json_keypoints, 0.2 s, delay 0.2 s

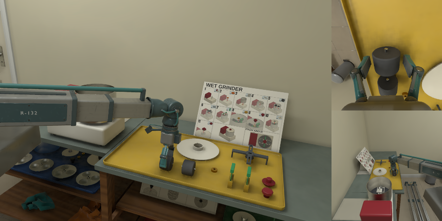R 621 331 39, -3 -13 -99, 21 97 -13, 75. Base. Camera 722 -640 654, -11 92 -37, 99 14 5
{"arm": {"points": [624.4, 345.6, 158.1, 611.2, 284.6, 45.2, 630.7, 376.4, 33.0]}, "base": [0.0, 0.0, 0.000]}

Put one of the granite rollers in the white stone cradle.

{"arm": {"points": [623.7, 345.3, 158.4, 615.1, 303.5, 42.8, 626.7, 357.5, 35.8]}}
